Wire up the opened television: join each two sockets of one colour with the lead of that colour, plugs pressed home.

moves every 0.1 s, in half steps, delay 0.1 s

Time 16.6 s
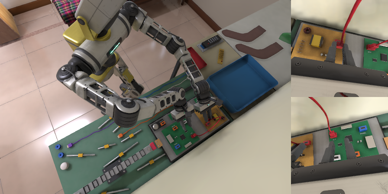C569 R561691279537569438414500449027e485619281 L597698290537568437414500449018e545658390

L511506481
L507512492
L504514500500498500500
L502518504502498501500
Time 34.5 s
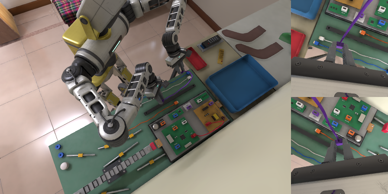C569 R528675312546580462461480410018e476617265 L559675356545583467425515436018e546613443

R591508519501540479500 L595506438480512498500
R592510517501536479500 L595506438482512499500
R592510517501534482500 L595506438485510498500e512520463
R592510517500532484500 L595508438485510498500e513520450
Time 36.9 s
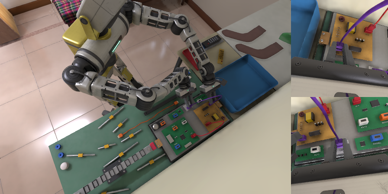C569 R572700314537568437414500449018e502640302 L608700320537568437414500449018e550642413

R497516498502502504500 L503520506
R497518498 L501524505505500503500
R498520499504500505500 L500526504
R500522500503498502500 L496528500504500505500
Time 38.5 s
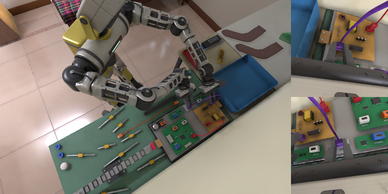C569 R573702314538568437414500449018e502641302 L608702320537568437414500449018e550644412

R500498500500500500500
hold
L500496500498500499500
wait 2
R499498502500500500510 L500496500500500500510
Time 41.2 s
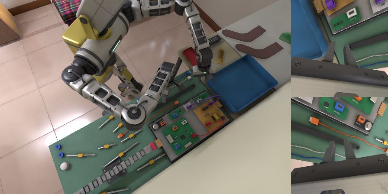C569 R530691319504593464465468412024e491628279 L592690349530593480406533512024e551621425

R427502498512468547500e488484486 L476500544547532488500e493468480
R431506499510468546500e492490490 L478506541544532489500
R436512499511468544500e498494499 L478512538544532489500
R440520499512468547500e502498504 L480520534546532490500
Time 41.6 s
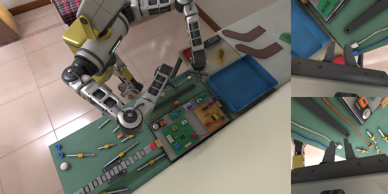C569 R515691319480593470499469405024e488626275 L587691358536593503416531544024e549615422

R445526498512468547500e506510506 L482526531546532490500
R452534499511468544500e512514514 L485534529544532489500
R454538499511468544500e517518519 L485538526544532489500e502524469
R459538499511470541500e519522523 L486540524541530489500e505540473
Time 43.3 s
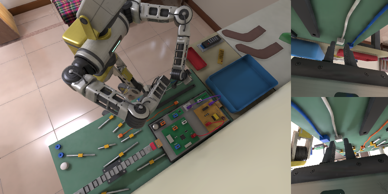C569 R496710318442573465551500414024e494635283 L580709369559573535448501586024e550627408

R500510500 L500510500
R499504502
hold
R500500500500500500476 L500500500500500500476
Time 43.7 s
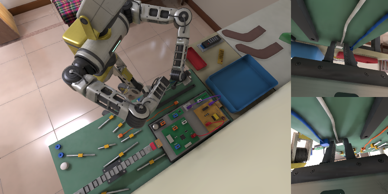C569 R496712318442573465551500414024e494637283 L580712369559573535448501586024e550630408

hold
hold
hold
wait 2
R500482500 L500480500
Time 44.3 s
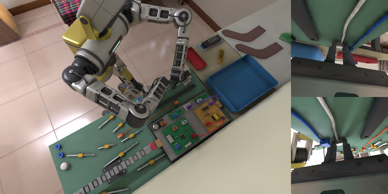C569 R496712318442573465551500414018e494637283 L580712369559573535448501586018e550630408

R503462499499502497500 L499460497499498502500
R515448495495510485500 L501448491486490504500
R529444489493520473500 L503446483473480507500
R540444487491528464500 L504444477462472510500
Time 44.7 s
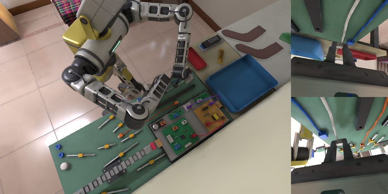C569 R498704317446577466547494412018e493632281 L581704367556576533444505583018e550625411

R544446484489530459500 L505444473459470511500
R544446484488530458500 L505446473459470511500
R544446484489532456500 L505448473456470511500
R547450484490532457500 L505450473456468511500
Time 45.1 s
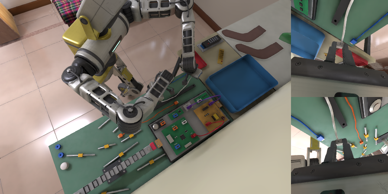C569 R507692314464588470522477405018e488620276 L581692362543588519427523564018e550621419

R550454483489530459500 L505452473456468511500
R552458482488530458500 L507458469459468511500
R555462481489532456500 L507464469459470511500
R556470480489532456500e487468502 L506472466456470511500
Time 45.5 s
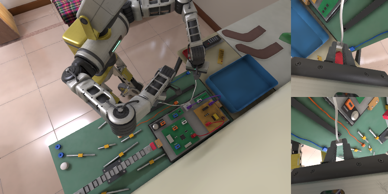C569 R518682311486594469491467406018e483612273 L583682355534594499413532536018e550620426

R559476479488530458500 L505476464456470511500
R564484478488530458500 L506482462457470510500
R568490475489530456500 L507490460457468510500
R571496474489530456500 L507498457456468511500
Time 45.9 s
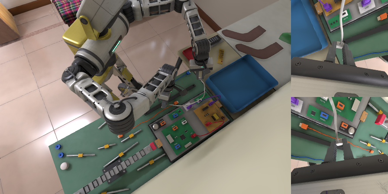C569 R531678306507592462459468414018e482606274 L584677348530592476405532505018e550622431

R574502476489532456500 L507504457458470512500
R575506475490532457500 L508508456457470510500e500520512
R575512475490530457500 L508516456457470510500e501528505
R571526474489530456500 L507528457457470510500e501538505
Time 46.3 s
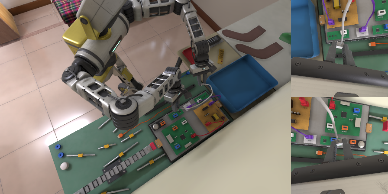C569 R547678301525584451432480429018e485607278 L586678338531584455406521474018e550627433

R563546479488530458500 L506544462459470511500
R543566486492524467500 L505562473464476509500
R521576492494516475500 L502574485475482506500
R506568497495510485500e521542519 L500566496484488504500
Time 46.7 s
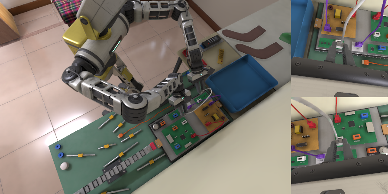C569 R558689297536571440417496445018e492615284 L587689331535571440412504453018e550637434

R503548499498506492500e514528515 L499546497490492501500
R502524501 L500522500
R498510499501502498500 L500508500
R498500499
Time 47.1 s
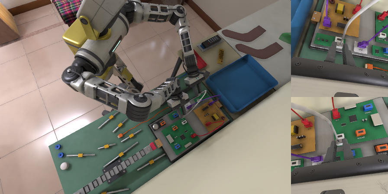C569 R559698297538568437414500448018e495622287 L587697331538568437414500449018e549645434

hold
L500500500499500502500
R501500498 L501500498
R506500490 L506500490
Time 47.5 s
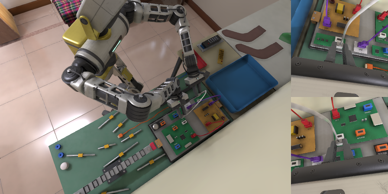C569 R559698297537568437414500449018e495622287 L587697331538568437414500449018e549645434

R513502478 L512502479
R517504471 L516502472
R516504472498500499500 L517504471
R510506483 L511508481
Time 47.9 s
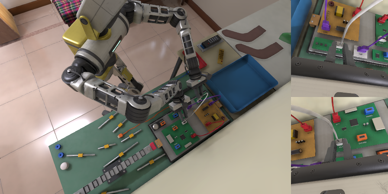C569 R562698291537568437414500449018e495623285 L590698326537568437414500449018e550645428

R505512491 L505512491
R499516497 L503516499
R498516499501500503500 L502516504502500501500
R497514498 L504516505504498500500
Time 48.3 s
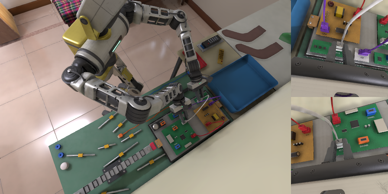C569 R562700290538568437414500449018e495625285 L591700325537568437414500449018e550646427

R495516497501500505500 L506520506
R497518498 L503522506
R497520498504500505500 L500524504505500503500
R499520502505500503500 L497526501504500505500
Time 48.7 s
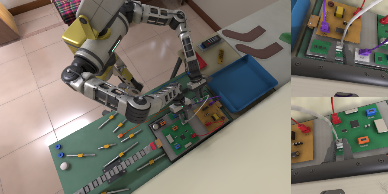C569 R562701290537567436414499449018e495625286 L591700325538568437414500449018e550647426

R501522503506498501500 L494528499503502506500
R499524502 L494528499
R497524501504500505500 L495530501506500506500
R496530500505500508500 L496538502509498505500
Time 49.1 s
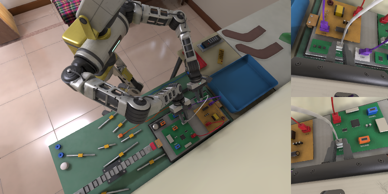C569 R563701290539568437415501448018e495626285 L590702325537568436414499449018e550647426

R494538499507500509500 L499544506510498506500
R494534499 L499542506
hold
R496520500504500505500 L500528504507500504500e500496496
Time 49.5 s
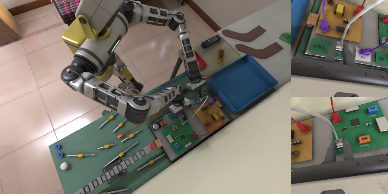C569 R562702290538568437415500448018e495627285 L590702325537568437414500449018e550648426

R498508499501502503500 L501512503503500502500
R500502500501502503500 L499502502502500501500
R500496500500500500500 L500496500500500500500
R500496500500500500500
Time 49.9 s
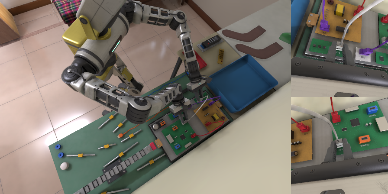C569 R562702290538568437414500448018e495626285 L590702325537568437414500449018e550647426

hold
hold
R500496500498500499510 L500496500498500499510
R500496500498500499509 L500496500498500499509
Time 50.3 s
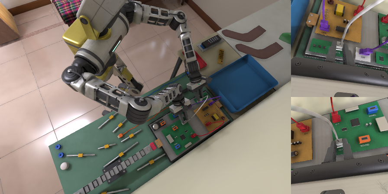C569 R562702290538568437414500449018e495626285 L591702325537568437414500449020e550647426

hold
R499502502
R495496509 L495496509502500501500
R486486524 L486486524
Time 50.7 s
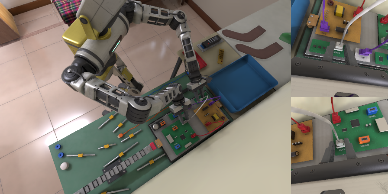C569 R562702290538567436414500449027e495626285 L590702325537568437414500449027e550647427

R469478537502494508500 L481478540508506498500
R450476545506484522500e487458490 L480476553522516494500
R436476541508476533500 L483474560535526493500
R428480539511472541500 L488478560543530490500
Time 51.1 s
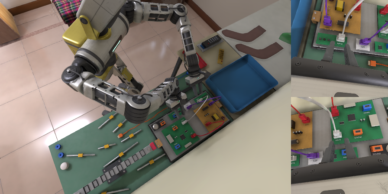C569 R555697298536572441419493442027e494621285 L587697334535573441411507456027e550642433

R427484538513468545500 L490482557546532490500
R425484537512468547500 L491484555546534490500
R425484537512468547500 L494484554546534490500
R425486537512468547500 L494486554544532489500e498456499
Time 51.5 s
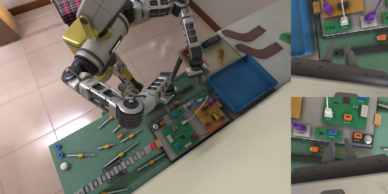C569 R539693306522586454440475424027e489614280 L584693346529587460404524483027e550632436

R428488536512468547500 L492488553544532489500e499460495
R430490535512468547500 L493490552547532488500
R433494535512468547500 L494494550547532488500
R434500533512468547500 L493498547544532489500
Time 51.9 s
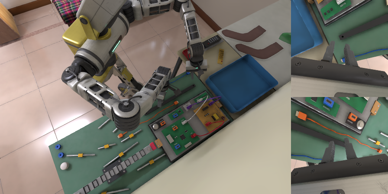C569 R524690314501594465470467411027e486611277 L583690357530594483407533516027e550624436

R438504531511468544500 L491504546544534489500
R441510530511468544500 L493510543544532489500
R444516528512468547500 L494516541546532490500
R451522524512468547500 L497522537547532488500
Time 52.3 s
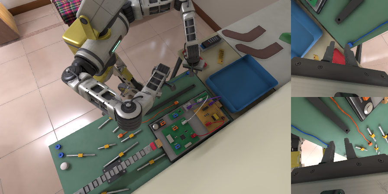C569 R510692320478593470503470405027e488615278 L581691367537593506417530548027e550621433

R455530522511468544500 L497530533545532487500
R460538521511468544500 L494538529544532489500
R464540518511468544500 L495540527543532490500
R467538517511470541500 L496538526541530489500
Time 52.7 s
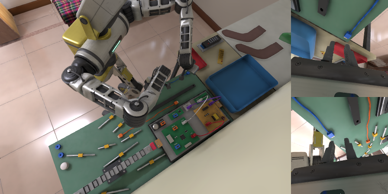C569 R501698325455584469533484407027e493623282 L580698374548584525434516574027e550620426

R471532513507476535500 L497532521534524490500
R478526510505482526500 L496524514525518494500
R487516506504488516500 L498514508516510496500
L498506503
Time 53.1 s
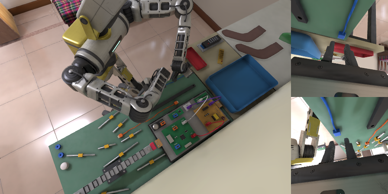C569 R495705327442573465550499414027e497633288 L580704378558574534448501585027e551623419

hold
hold
hold
R502512501 L501514498499502502500
R503524499501502498500 L501526498
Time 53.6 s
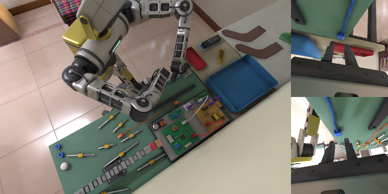C569 R495705327441573465551500414027e497634289 L580705378559573535448500586027e551623418

R503526499e501508503 L501528498
R501520498 L501520498498500499500
R500518500 L500516500e501518505
R500518500 L500516500e502526508
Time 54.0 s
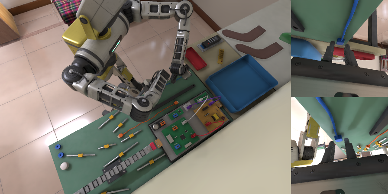C569 R496709327442573466551500414027e498636290 L580710378558573534449500586027e551626417

R500510500 L500510500
hold
hold
R500500500500500500473 L500500500500500500473
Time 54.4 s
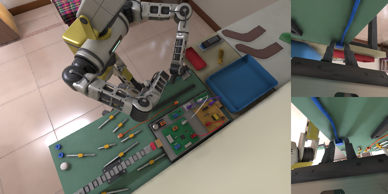C569 R495712327442573466551500414027e498638290 L580712378559573534449500586027e551630418

hold
hold
hold
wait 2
R500482500 L500482500
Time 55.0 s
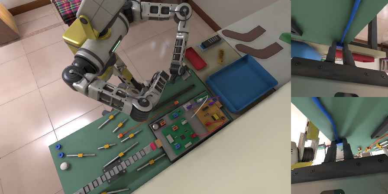C569 R495712327442573466551500414018e498638290 L580712378559573534449500586017e551630418

R502462497499502497500 L499462497497498501500
R512448484496510486500 L491448483486490504500
R523446469493520473500 L483444467473480507500
R531444460489528463500 L478444455463472511500
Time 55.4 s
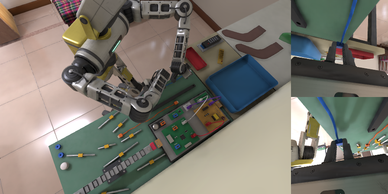C569 R496705326444576466548497412018e496633287 L579705377557575533447504585017e551626420

R534444455489530459500 L476446451459468511500
R536446454489530459500 L477446449456468511500
R537448452488532458500 L475446448456468511500
R538450451489532456500 L476448446458468512500
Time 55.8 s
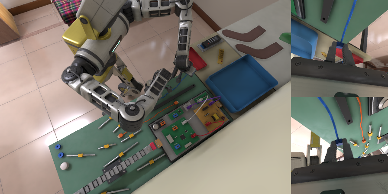C569 R503693317461587471525480405018e488619276 L574693366545587520429521567017e551622424

R538452448489530456500 L474454445458470512500
R540458444488530458500 L472460442456470511500
R542464444488532458500e456466476 L469464438457468510500
R546470441488532458500e458472477 L469470435457468510500
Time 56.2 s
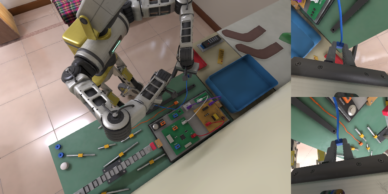C569 R512683306483594470494468405018e478610269 L569683355535594500414532540017e550621426

R548476438489530456500e462484478 L466476431456470511500
R551482433489530456500e467492478 L466484429456470511500
R553490429489532456500e472498481 L464490423456468511500
R555496426488532458500 L462498419456468511500
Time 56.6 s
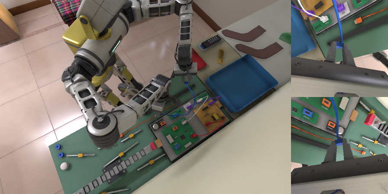C569 R523678291508592462459469414018e469606263 L561678338530592475405532504018e551623423

R557502422488530458500 L459502416456470511500e501522463
R560506422489530456500 L460506414456470511500
R560512422489530456500 L459512416456468511500
R555528426488530458500 L462526419456468511500
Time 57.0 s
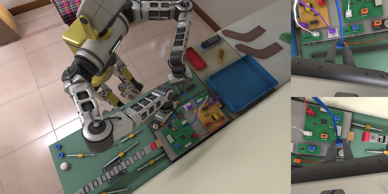C569 R534678277524585453435478427018e467608261 L554678322530585456405522478018e551627417

R549546436489530459500 L466544429459470511500
R532566458492524467500 L478566455467476508500
R517576480494516478500e526546506 L488576477476484505500
R507568492495510485500e524536510 L496566491485490503500
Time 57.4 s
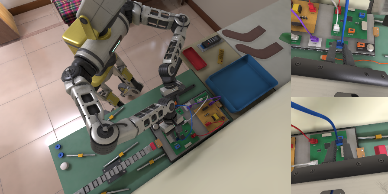C569 R544687263535572441417495444018e470617260 L547687308535572441411506454018e550641409

R504550498496506491500 L498548496491492504500e493536500
R500526500 L500524500
R499508502501500498500 L500508500
hold
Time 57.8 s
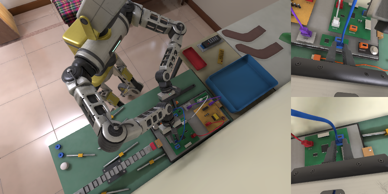C569 R545698262537568437414500449018e474623262 L546697306537568437414500449018e548650409

R500500500
R501500498 L503500499
R506500490 L508500491498500499500
R512502479 L512500479
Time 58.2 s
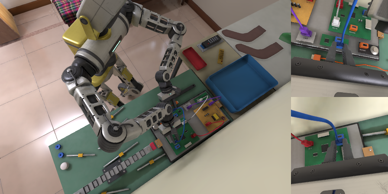C569 R545698262538568437414500449018e474623261 L546698306537569438414500449018e548650409

R516504472 L516502472
R516506472 L516504472
R511508481 L511508481499502497500
R505510491 L505512491
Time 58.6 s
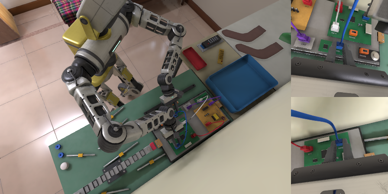C569 R548699257538568437414500449018e473624261 L549698301538568437414500448018e547650405

R501514498499500502500 L503514499500500500500
R497516501 L503514502502498501500
R494516499501502503500 L505516503504498500500
R493520496502502504500 L507518504
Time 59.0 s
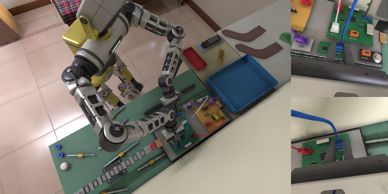C569 R549700256538568437414500449018e474626262 L550700300538567437414500449018e547652404

R495520497 L505522503
R496522500504500505500 L503524502505498503500
R497524501 L499524502504500505500
R501524503505498503500 L496524500
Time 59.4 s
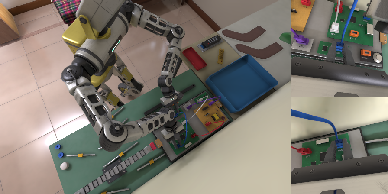C569 R549701256538567436414500449018e474626262 L550700300538567437414501449018e546652404

R499526502507498504500 L496526500506500506500
R497528501 L497528501
R494536499508500507500 L501534503509500505500
R492542498 L502536504
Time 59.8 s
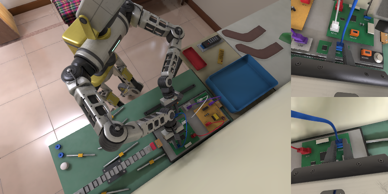C569 R549701256538568437414500448018e474627262 L550702300538568437414500449018e546653404

R492544498 L502538504
hold
R496524500506502506500 L502524504507498504500e500496496
R497510501503502502500 L501510503503500502500
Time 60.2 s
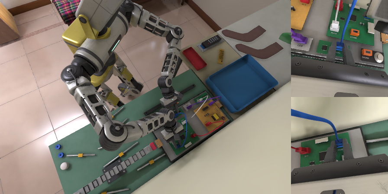C569 R549702256538568437414500448018e475627262 L550702300538567437414500449017e546653404

R499504502502500501500 L502502501502500501500
R500498500500500500500 L502498501500500500500
L502496501
hold
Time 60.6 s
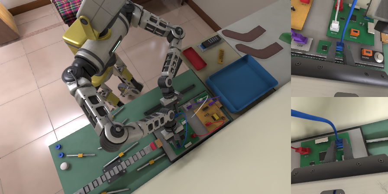C569 R549702256538568437414500449018e474627261 L550702300538568437414500449017e546652404

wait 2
R499498502500500500510 L502496501498500499510
R499498502500500500509 L502496501498500499506
L499498502
hold
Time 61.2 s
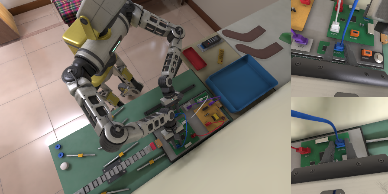C569 R549702256538568437414500449027e474627261 L550701300538567436414500449024e547652404

R499500502 L496502502
R492490514 L491492516
R478480529501498503500 L485482529505502499500
R455474536504490514500e480466491 L486474536516512496500
